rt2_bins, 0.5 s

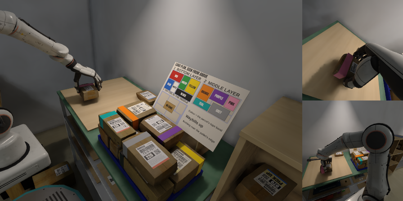R 568 199 102, -1 -1 -100, 97 -22 0, 95, tips 22 7 177, 30 123 178, 6 124 178, -18 124 173, -39 123 155. Base. Camera 67 -735 625, 68 53 -51, 65 -76 8

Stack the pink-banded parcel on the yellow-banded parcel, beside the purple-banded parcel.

0 124 44 167 128 128 87 105 128 128 128 128 128 128 128 128 128 128 128 128 128 128 128 128 128 128
